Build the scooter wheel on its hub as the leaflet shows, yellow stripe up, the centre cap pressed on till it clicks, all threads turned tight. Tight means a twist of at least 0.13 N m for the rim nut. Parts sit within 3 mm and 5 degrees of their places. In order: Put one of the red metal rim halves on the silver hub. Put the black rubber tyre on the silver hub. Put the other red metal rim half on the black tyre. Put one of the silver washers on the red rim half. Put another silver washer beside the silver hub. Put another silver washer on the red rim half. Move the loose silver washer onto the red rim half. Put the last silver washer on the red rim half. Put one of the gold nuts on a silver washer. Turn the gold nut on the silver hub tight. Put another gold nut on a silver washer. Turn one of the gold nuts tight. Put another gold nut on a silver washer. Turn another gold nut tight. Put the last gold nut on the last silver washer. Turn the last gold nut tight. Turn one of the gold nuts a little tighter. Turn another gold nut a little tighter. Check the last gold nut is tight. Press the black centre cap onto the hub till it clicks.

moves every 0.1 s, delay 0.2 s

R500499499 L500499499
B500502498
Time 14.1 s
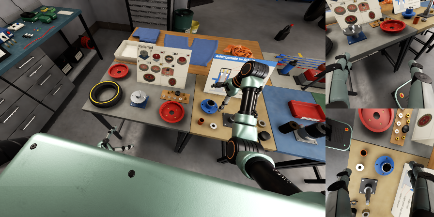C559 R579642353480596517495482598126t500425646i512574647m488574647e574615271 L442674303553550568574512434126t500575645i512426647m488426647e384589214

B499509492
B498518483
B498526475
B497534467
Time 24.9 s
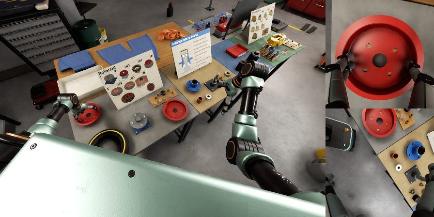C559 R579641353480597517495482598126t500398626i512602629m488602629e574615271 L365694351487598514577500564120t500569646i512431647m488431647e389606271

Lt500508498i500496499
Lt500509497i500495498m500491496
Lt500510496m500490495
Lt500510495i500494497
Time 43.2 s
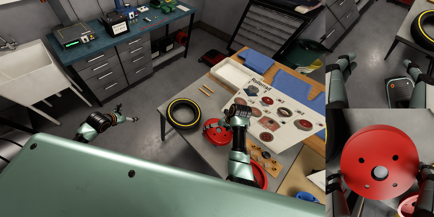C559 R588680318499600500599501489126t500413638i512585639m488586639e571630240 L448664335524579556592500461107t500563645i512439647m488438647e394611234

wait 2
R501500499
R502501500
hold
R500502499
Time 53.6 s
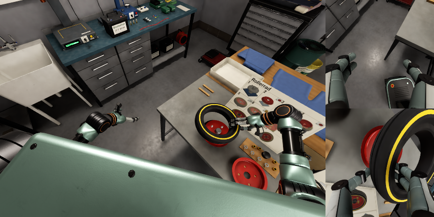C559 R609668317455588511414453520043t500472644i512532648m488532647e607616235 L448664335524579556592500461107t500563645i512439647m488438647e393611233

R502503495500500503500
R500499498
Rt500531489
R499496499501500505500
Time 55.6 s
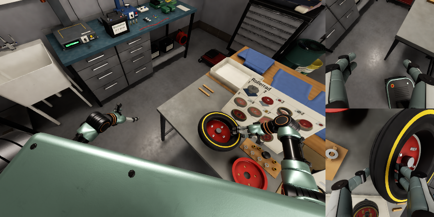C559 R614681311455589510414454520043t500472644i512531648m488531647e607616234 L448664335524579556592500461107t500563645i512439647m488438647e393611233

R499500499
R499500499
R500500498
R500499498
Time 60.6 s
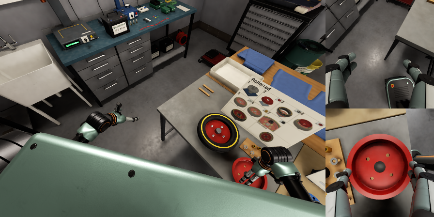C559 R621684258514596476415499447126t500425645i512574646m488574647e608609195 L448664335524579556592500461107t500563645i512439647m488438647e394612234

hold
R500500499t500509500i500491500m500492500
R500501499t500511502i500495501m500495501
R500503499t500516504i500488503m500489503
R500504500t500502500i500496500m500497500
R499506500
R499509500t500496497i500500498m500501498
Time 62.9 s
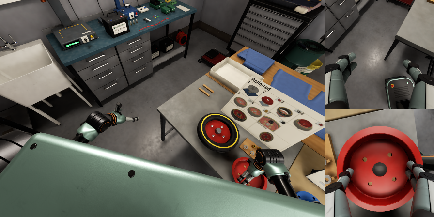C559 R621693258514596476415500447121t500431646i512569647m488569648e602614196 L448664335524579556592500461107t500563645i512439647m488438647e394612234

Rt500493498i500506498m500507498
Rt500492498i500507498
Rt500491497m500508497
Ri500508497m500509496
Rt500490496i500509496
Rt500489496i500510496m500510496
Rt500488495m500511496
R500497499t500487494i500511495m500512495
R500490499i500512495
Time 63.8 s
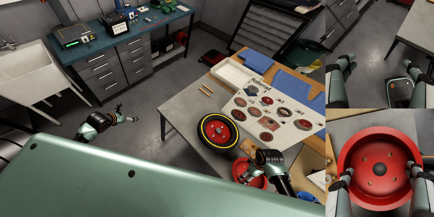C559 R621693258515596476415500447121t500430648i512569648m488569648e602614196 L448664335524579556592500461107t500563645i512439647m488438647e394612234

R502479504502503498500t500485493i500512495m500513494
R504469510504508495500i500513495m500513494
R507463520508518491500t500484493m500513494
R510461531514532486500i500513494m500514494
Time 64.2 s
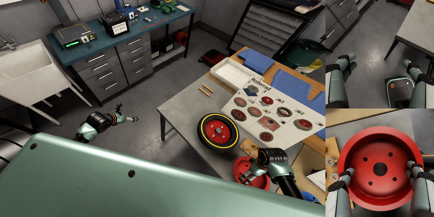C559 R621687259516596478414503450122t500432647i512570648m488570648e605612195 L448664335524579556592500461107t500563645i512439647m488438647e393612234

R510464538519542485500t500483492i500513494
R506470537521545487500m500514494
R503474533522547489500t500482492i500513494
R500477531524548492500m500514493
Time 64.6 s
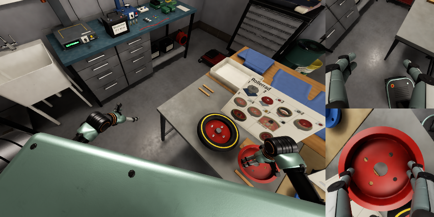C559 R626672273526596489404526501122t500433647i512571647m488571647e611609199 L448664335524579556592500461107t500563645i512439647m488438647e394612234

R497481528523546495500i500514493
R494484527524548497500m500515493
R492487524524547500500
R490488524525548502500
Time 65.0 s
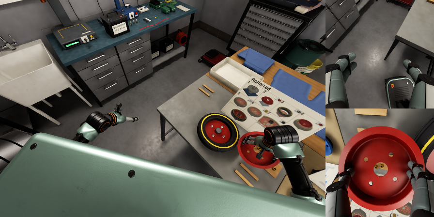C559 R626663287533595501435522573122t500433647i512571647m488571647e608614206 L448664335524579556592500461107t500563645i512439647m488438647e394612234

R487490523524548504500i500515493
R485493521523547507500m500516493
R482496520522547509500
R479498520522548511500
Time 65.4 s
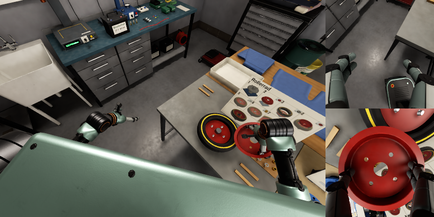C559 R621659298533594511502488599122t500433647i512571647m488571647e601620213 L448664335524579556592500461107t500563645i512439647m488438647e394612234

R476500520520547513500i500516493
R473503519519546515500
R468506518518547518500m500517492
R464510517515546520500
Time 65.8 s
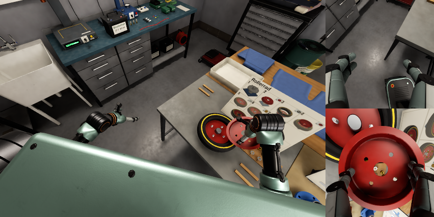C559 R611659308526595519570468563122t500433647i512572647m488572647e591626220 L448664335524579556592500461107t500563645i512439647m488438647e394612234

R462514515512542520500i500516493
R463517512509536519500t500481492
R470517507505526515500i500516493
R480514503503515510500m500517492
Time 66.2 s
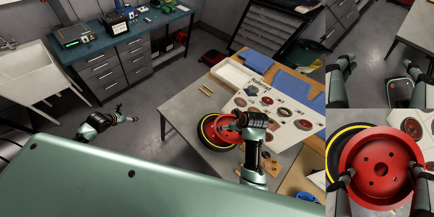C559 R596665315513596525599487499122t500433647i512572647m488572647e577630225 L448664335524579556592500461107t500563645i512439647m488438647e394612234

R491509501501506505500t500480492i500516492
R497504499i500516492
R500500499501500500500
hold
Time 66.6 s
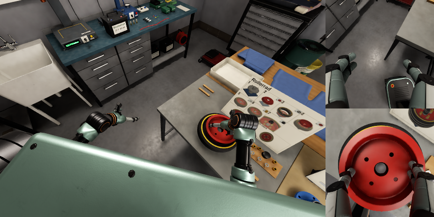C559 R588671317506596526597500478122t500434647i512573647m488573647e569632226 L448664335524579556592500461107t500563645i512439647m488438647e394612234

R500499498500500500500
Rt500479491i500516492
hold
R500498499t500478491
R500499499
R500503499500499501500
R499504499500499502500t500477491
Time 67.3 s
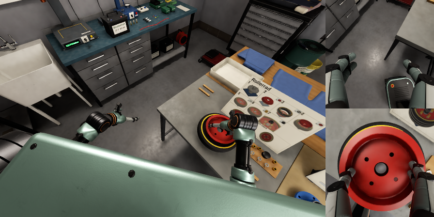C559 R588671317506596527597500478122t500434647i512573647m488573647e569632225 L448664335524579556592500461107t500563645i512439647m488438647e394612234

R500503499t500477490
R500503499501500500500
R500506499t500476489
R500507499t500475488m500517491
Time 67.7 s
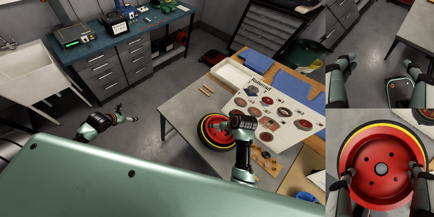C559 R588673317504596527598502478122t500434648i512572647m488572647e570631225 L448664335524579556592500461107t500563645i512439647m488438647e394612234

R500507499t500474488
R500508499t500474487
R500508499t500473487i500517491
R500506499t500473486m500518491
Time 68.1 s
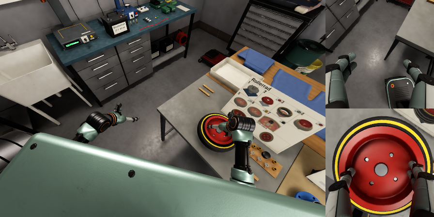C559 R588677318504596527598502478122t500433648i512572647m488572647e569632224 L448664335524579556592500461107t500563645i512439647m488438647e394612234

R499503499t500472486i500518491
R499501499m500519491
Rt500471485i500519491
Rm500520491
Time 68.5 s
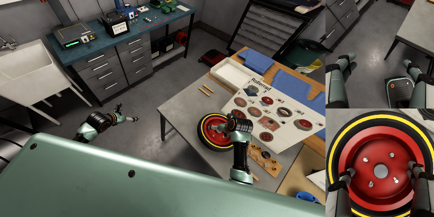C559 R588680318505596527598501478122t500433647i512571647m488571647e569632224 L448664335524579556592500461107t500563645i512439647m488438647e394612234

Rt500470485
Rt500470484i500520491m500520490
Rt500496496i500497498m500498498
R499499499t500504497i500490499m500492499
R499497499t500507498i500489499m500489499
R499494499t500509500i500487501m500487501
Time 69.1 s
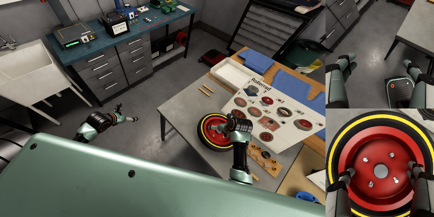C559 R588680318505596527598501478121t500433646i512570646m488570646e569632224 L448664335524579556592500461107t500563645i512439647m488438647e394612234

R500490499t500508500i500487500m500488500
R501486499t500506500i500487500m500488500
R501487499t500505500i500488500m500488500
Rt500506500i500487500m500488500
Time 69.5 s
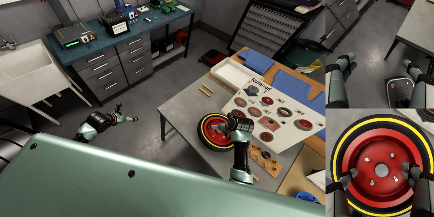C559 R588677318504596527598502478095t500442645i512554646m488555647e569632224 L448664335524579556592500461107t500563645i512439647m488438647e394612234

Rt500507500i500487500m500488500
Rt500508500i500488500m500488500
Rt500509500i500488500m500488500
Rt500509500i500488500m500488500
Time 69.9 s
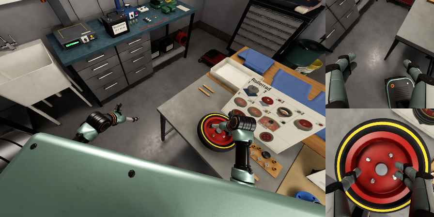C559 R588675318504596527598502478074t500449646i512539646m488541647e569632225 L448664335524579556592500461107t500563645i512439647m488438647e394612234

Rt500509500i500488500m500488500
Rt500511500i500490500m500488500
Rt500512500i500495500m500495500
R500492498t500512500i500497500m500495500
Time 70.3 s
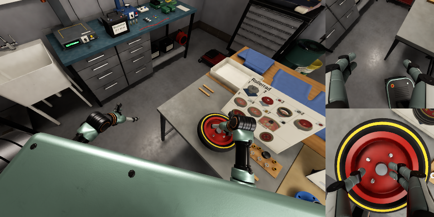C559 R588675318504596527598502478050t500460646i512526646m488528647e570632225 L448664335524579556592500461107t500563645i512439647m488438647e394612234

R501483498t500512500
R515477492499503501500t500507498i500493498m500492498
R536475483497508503500t500519493i500484495m500483495
R551479476495513504500t500504499i500498499m500498499
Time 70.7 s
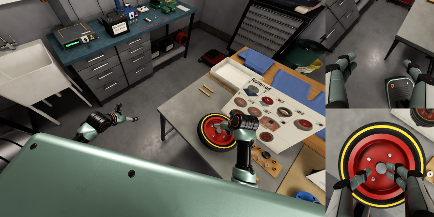C559 R589670317504596527598502478030t500474646i512521646m488521647e570631225 L448664335524579556592500461107t500563645i512439647m488438647e394612234

R557487473493517506500t500511497i500494498m500495498
R556499474492519506500t500493504i500509503m500509503
R554509475491520505500
R547523478491521504500t500493503
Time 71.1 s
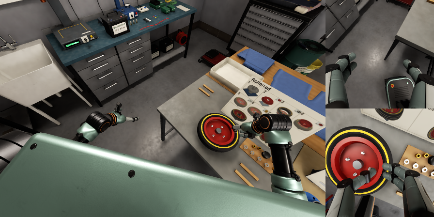C559 R610663307503598518590505457011t500485642i512513644m488513644e599622220 L448664335524579556592500461107t500563645i512439647m488438647e393612234

R537537482492521503500
R525542488493518502500
R514540493495513500500m500501500
R505531496497508500500
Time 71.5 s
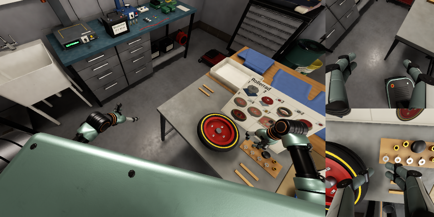C559 R630676298500600504572503430025t500478645i512520646m488520647e611613218 L448664335524579556592500461107t500563645i512439647m488438647e394612234

R501522498
R500511499500500499500
R499505499
R499501499
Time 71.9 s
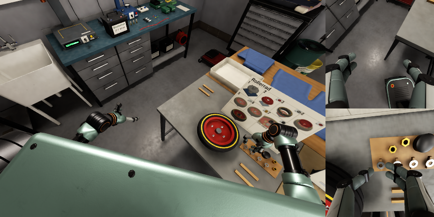C559 R633689297499600500564500423025t500478645i512521646m488521647e606617223 L448664335524579556592500461107t500563645i512439647m488438647e394612234

hold
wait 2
R499504499
R499508499
R500510499
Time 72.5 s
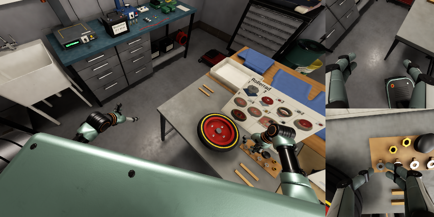C559 R633690297500600500565500424025t500478645i512521646m488521647e605618223 L448664335524579556592500461107t500563645i512439647m488438647e394612234

R500510499
R499508499
R499505499
hold
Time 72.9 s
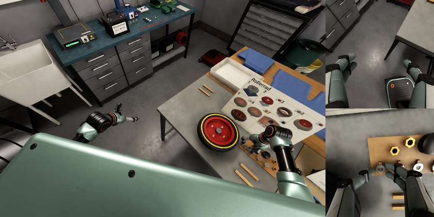C559 R633694297500600500565500424025t500478645i512521646m488521647e604619225 L448664335524579556592500461107t500563645i512439647m488438647e394612234

R500501499
hold
hold
Rt500505500i500496500m500496500
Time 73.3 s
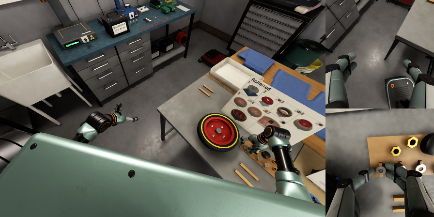C559 R633696297500600500565500424025t500478645i512520646m488520646e603620225 L448664335524579556592500461107t500563645i512439647m488438647e394612234

R500500499500499500500
Rt500505500
R500500499500499500500t500500499i500496500m500496500
Ri500496500m500496500
R500499498500499500500i500496500m500496500
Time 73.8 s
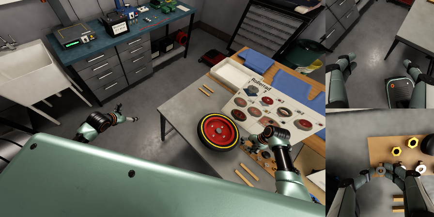C559 R633696297500600500565500424020t500480646i512517646m488518646e603620225 L448664335524579556592500461107t500563645i512439647m488438647e394612234

R499491499500500500500i500496500m500496500
R498480500500502500500i500496500m500496500
R494465501i500496500m500495500
R487453502500499500500t500502500i500499500m500499500
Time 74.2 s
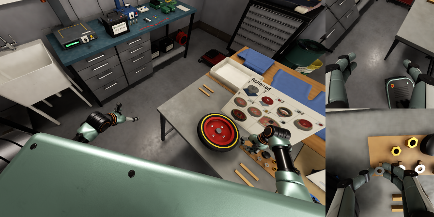C559 R632694297500600500566500425018t500479645i512514646m488514646e603619225 L448664335524579556592500461107t500563645i512439647m488438647e394612234

R477452504500497500500t500508498i500496498m500496498
R467459507500497501500t500513495i500493496m500493496
R458471511500497501500t500514495i500491496m500490496
R452482513500497500500t500513495i500490496m500489496
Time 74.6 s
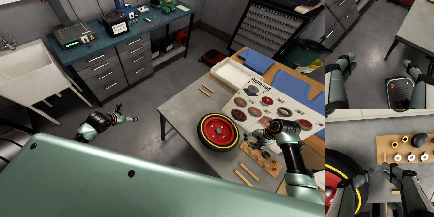C559 R625674299501600500567500426015t500480645i512512646m488512647e607617222 L448664335524579556592500461107t500563645i512439647m488438647e393612234

R449493514500497500500
R447502514500497501500
R448510513499497500500
R451515511500497500500
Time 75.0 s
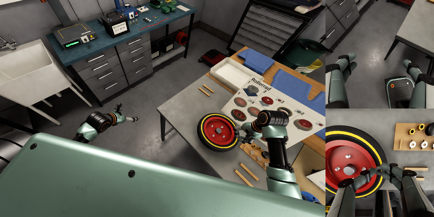C559 R604668305500600501570500429011t500482644i512511646m488511646e588627228 L448664335524579556592500461107t500563645i512439647m488438647e394612234

R459516510500497500500
R470516507
R480513504
R489510502
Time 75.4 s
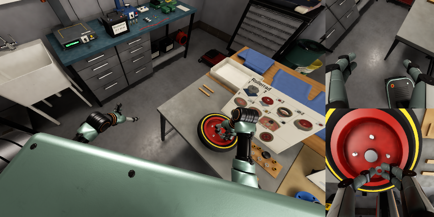C559 R586674309500600500573500432011t500482644i512510646m488511646e570631233 L448664335524579556592500461107t500563645i512439647m488438647e394612234

R496506500
R499503499
hold
hold
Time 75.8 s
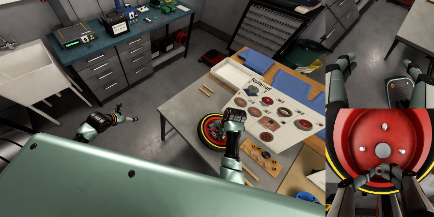C559 R580679311500600500573500432011t500482644i512510646m488511646e562631234 L448664335524579556592500461107t500563645i512439647m488438647e394612234

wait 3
R501499499
hold
R501499498
hold
hold
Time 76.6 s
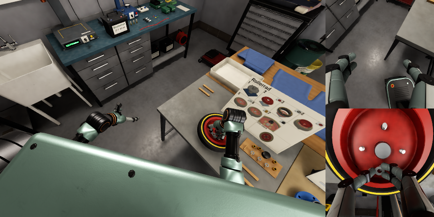C559 R580679311500600500573500432011t500482644i512510646m488511646e562631234 L448664335524579556592500461107t500563645i512439647m488438647e394612234

R501501498
R502502498
R502502498
R501501499
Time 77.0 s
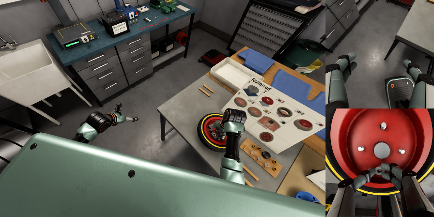C559 R580679310500600500573500432011t500483644i512510646m488511646e562631234 L448664335524579556592500461107t500563645i512439647m488438647e394612234

R500501499
R500501499
hold
R500500499
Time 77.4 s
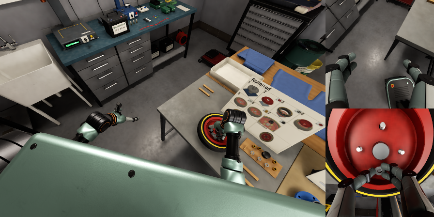C559 R580680310500600500573500432011t500483644i512510646m488511646e563631234 L448664335524579556592500461107t500563645i512439647m488438647e394612234

hold
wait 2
R500500499t500506498i500496499m500495498
R500501499500501500500t500499500i500499500m500499500
Rt500499500i500502500m500501500
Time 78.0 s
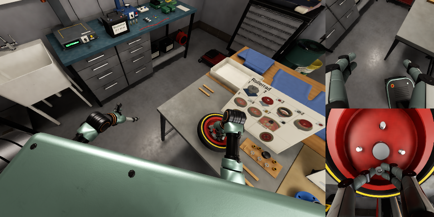C559 R580681310500600500573500432011t500482644i512510646m488511646e563631233 L448664335524579556592500461107t500563645i512439647m488438647e394612234

R500499499500501500500t500498500i500503500m500503500
Rt500497500i500504500m500504500
R501497499501501500500m500504500
R504490497501500500500
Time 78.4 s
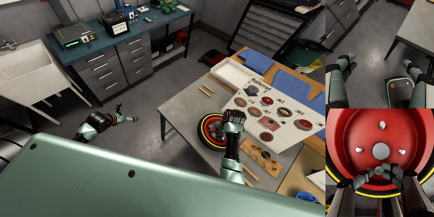C559 R580681310500600500572499431016t500480645i512513646m488513646e562631234 L448664335524579556592500461107t500563645i512439647m488438647e394612234

R509482495500498500500t500501500i500505500m500506500
R525477490i500505500
R541477484500501500500t500501500i500505500
R549484480500503501500
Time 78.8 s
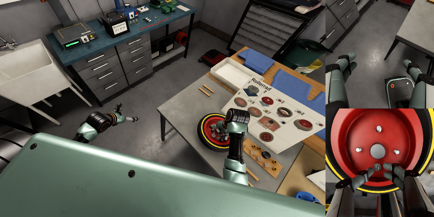C559 R583676309500600500573500432022t500478645i512517646m488518646e565631233 L448664335524579556592500461107t500563645i512439647m488438647e394612234

R552491480500503501500
R553497479500503500500t500499500
R552501479500503500500
R550506480500503500500
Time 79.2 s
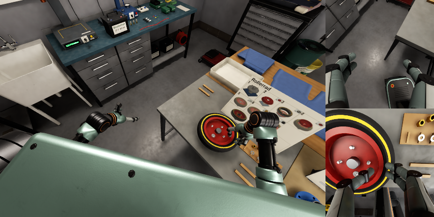C559 R605670301500600500570500429025t500479645i512520646m488521646e590626225 L448664335524579556592500461107t500563645i512439647m488438647e393612234

R549512480500503500500
R547519481500503500500
R544525483500503500500
R532528487501503500500
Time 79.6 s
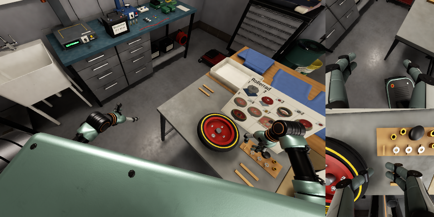C559 R627674293500600500567500426026t500478645i512520646m488521646e611614216 L448664335524579556592500461107t500563645i512439647m488438647e394612234

R520528491
R509522495500500499500
R502514498
R499507499
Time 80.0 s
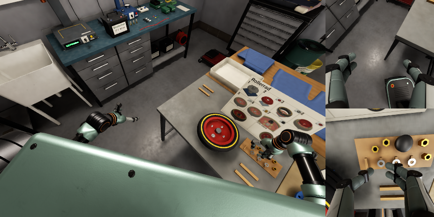C559 R639687288499600500565501424026t500478645i512520646m488521646e613611215 L448664335524579556592500461107t500563645i512439647m488438647e393612234

R499502499
hold
hold
R499504499
R499509500
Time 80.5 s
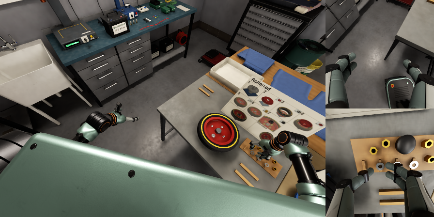C559 R640690288500600500565500424026t500478645i512520646m488521646e612613216 L448664335524579556592500461107t500563645i512439647m488438647e394612234

R499511500
R499510499
R500507499
R500505500
